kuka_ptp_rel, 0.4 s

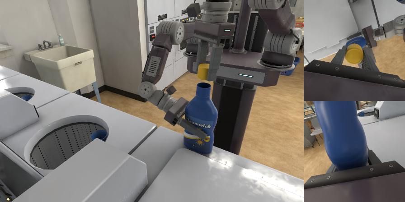R joints 1 72 72 75 73 37, 513 47 77, -2 93 -37, 100 2 0, 60. L joints -19 44 39 1 93 163, 522 27 292, 6 -3 -100, -58 -81 -1, 49. Torso joints 762. Camera 1044 200 512, -70 -51 -51, -56 82 -4

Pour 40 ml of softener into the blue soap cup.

R: PTP_REL {A1 0.04, A2 -3.09, A3 1.64, A4 -0.68, A5 0.55, A6 2.14}
R: GRIP(50.1)
L: PTP_REL {A1 5.48, A2 -7.18, A3 2.59, A4 4.34, A5 -7.61, A6 -2.21}
L: GRIP(38.7)
